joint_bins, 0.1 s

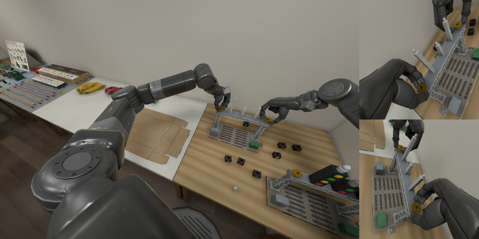R joints 90 11 -82 47 107 -62 -36, 629 10 167, -6 5 -100, 38 92 2, 28, tips 15 26 124, 24 68 125, 6 68 125, -10 40 66, -22 39 59. L joints 73 49 -62 97 64 -66 27, 572 214 167, 0 -7 -100, -95 31 -2, 16, tips 20 -29 124, 24 -62 125, 6 -58 124, -10 -40 61, -21 -39 56. Torso joints 257. Base. Head 40 43. Camera 92 56 586, 50 47 -73, 64 -77 -5

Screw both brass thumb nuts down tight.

128 128 128 128 128 128 128 74 128 128 128 128 128 128 128 128 128 128 128 128 128 128 128 128 125 131 115 153 126 85 1 128 128 128 128 128 128 128 128 128 128 128 128 128 128 128 128 128 128 128 128 128
